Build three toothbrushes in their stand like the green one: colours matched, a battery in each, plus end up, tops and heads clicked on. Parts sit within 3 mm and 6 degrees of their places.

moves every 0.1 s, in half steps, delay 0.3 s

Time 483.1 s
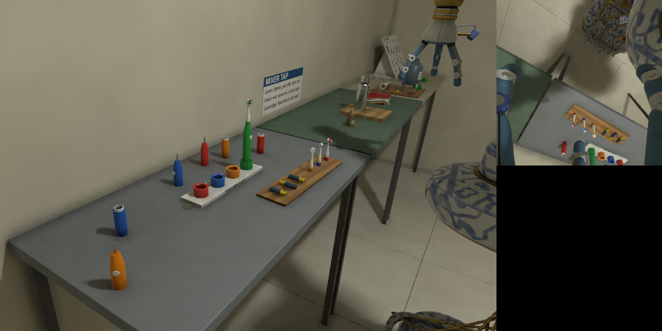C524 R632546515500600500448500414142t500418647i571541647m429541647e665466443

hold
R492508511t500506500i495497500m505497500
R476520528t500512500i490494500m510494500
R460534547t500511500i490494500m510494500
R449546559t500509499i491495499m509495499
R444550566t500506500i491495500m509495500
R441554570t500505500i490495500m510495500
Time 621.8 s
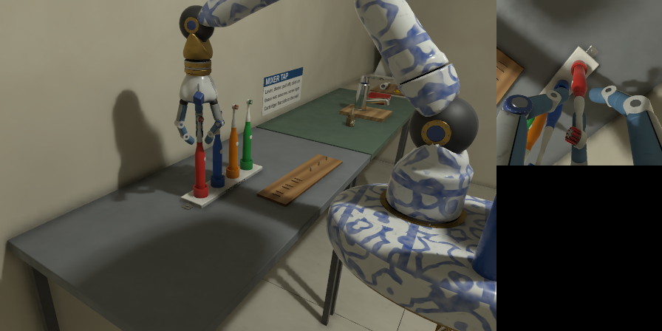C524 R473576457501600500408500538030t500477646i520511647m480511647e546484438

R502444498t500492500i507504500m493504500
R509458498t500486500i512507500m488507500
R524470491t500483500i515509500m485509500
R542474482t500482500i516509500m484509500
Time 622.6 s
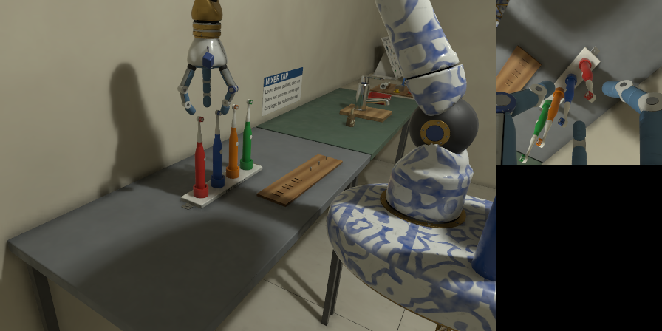C524 R480556454500600500408500538071t500456647i537521647m463521647e555477433

R555484480
R538488485
R520494492
hold
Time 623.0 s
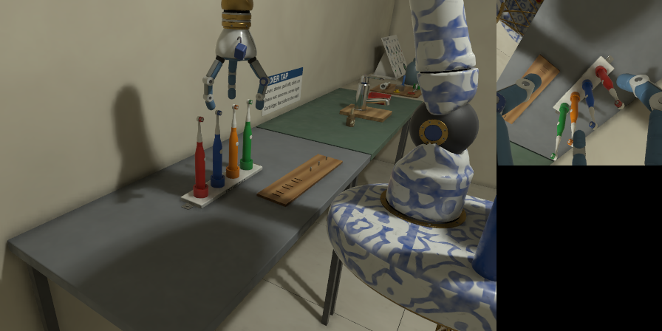C524 R495551448500600501408499538102t500441647i551530647m449530647e569470424

hold
hold
hold
hold
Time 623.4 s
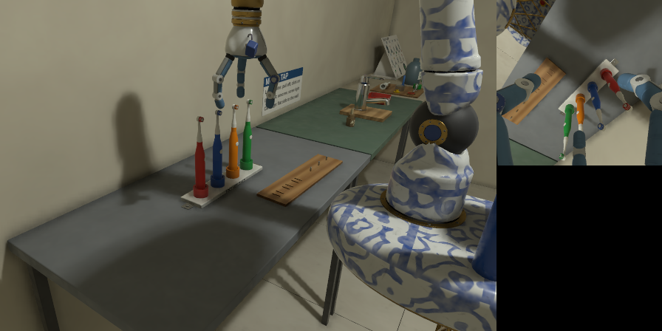C524 R499550447500600500408500539103t500441647i551530647m449530647e573468420

hold
hold
hold
hold
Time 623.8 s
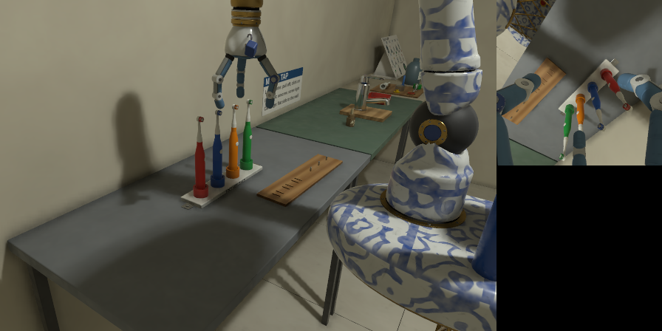C524 R499550447500600500408500538103t500441647i551530647m449530647e573468420

hold
hold
hold
hold
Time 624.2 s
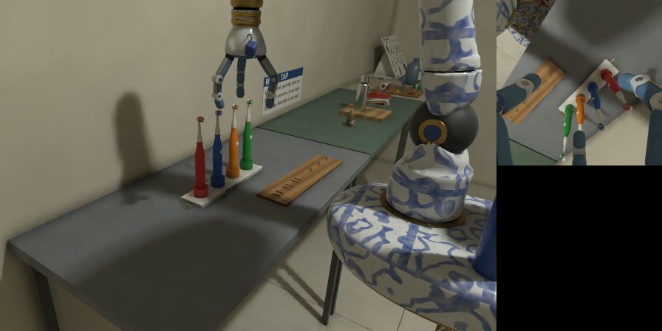C524 R499550447500600500408500538103t500441647i551530647m449530647e573468420

done
